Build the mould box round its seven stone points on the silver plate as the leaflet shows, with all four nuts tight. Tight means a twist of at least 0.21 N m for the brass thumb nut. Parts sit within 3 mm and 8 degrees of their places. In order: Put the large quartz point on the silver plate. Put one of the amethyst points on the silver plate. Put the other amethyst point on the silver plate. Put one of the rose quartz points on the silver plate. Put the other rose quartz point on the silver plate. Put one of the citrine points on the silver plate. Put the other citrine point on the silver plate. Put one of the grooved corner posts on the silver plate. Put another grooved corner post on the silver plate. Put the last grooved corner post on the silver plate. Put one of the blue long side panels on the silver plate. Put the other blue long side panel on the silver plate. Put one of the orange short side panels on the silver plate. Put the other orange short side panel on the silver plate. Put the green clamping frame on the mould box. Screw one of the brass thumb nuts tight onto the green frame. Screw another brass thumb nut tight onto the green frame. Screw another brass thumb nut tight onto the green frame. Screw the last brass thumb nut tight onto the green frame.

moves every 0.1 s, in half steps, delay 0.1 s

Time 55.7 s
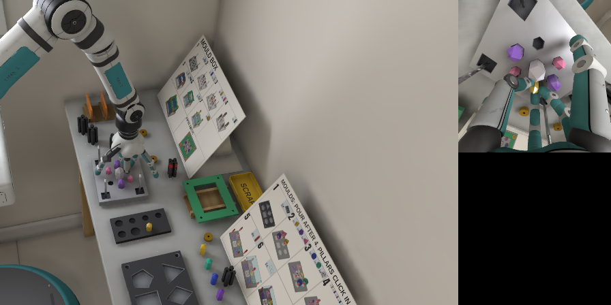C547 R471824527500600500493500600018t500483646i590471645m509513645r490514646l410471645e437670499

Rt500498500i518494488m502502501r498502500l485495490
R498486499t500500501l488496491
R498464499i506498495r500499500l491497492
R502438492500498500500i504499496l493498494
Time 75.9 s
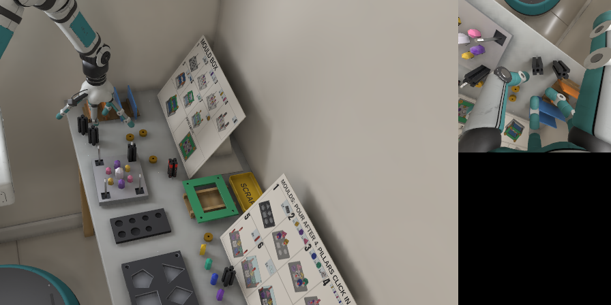C547 R440805562501600500503500600041t500472647i613463629m517523647r483523647l388463629e412659508

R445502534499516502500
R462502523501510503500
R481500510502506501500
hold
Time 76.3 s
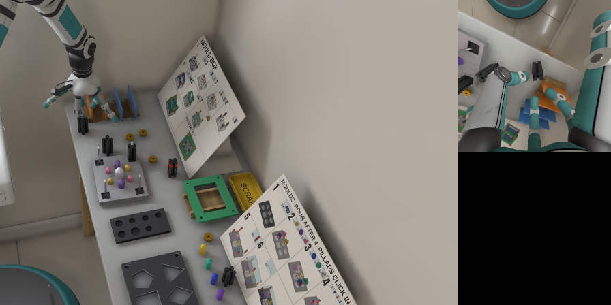C547 R429806569500600499514501599041t500472647i613463629m517523647r483523647l388463629e406661513

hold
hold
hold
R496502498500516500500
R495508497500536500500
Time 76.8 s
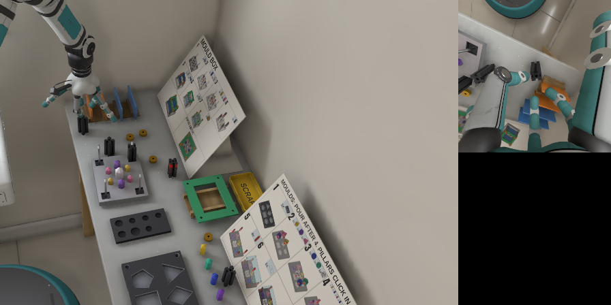C547 R429806569500600500516500599041t500472647i613463629m517523647r483523647l388463629e406661514

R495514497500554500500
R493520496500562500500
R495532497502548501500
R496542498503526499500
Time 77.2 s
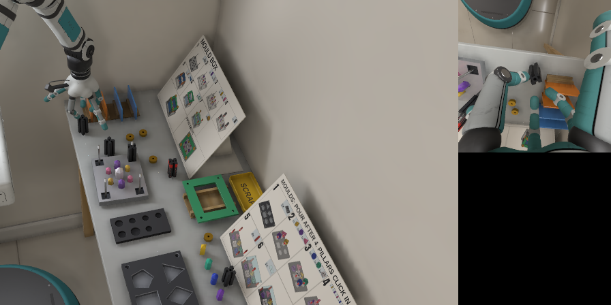C547 R428810569500600499549501587041t500472647i613463629m517523647r483523647l388463629e406663515

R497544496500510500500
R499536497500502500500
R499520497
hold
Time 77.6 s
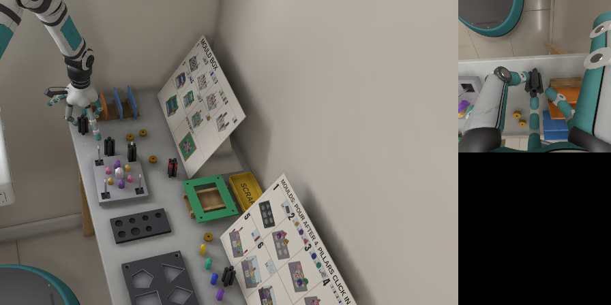C547 R428819569500600499559501581041t500472647i613463629m517523647r483523647l388463629e408669520

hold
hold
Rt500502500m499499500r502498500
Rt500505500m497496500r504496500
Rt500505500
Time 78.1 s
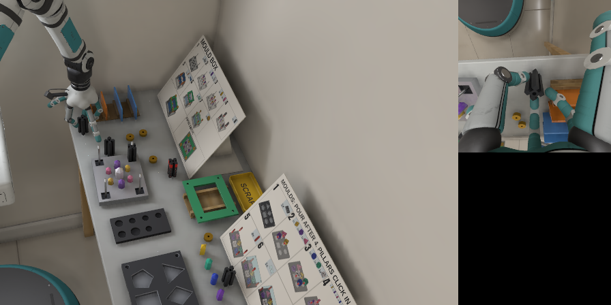C547 R428820569500600500559500581040t500472647i613463629m516523647r484522647l388463629e408669520

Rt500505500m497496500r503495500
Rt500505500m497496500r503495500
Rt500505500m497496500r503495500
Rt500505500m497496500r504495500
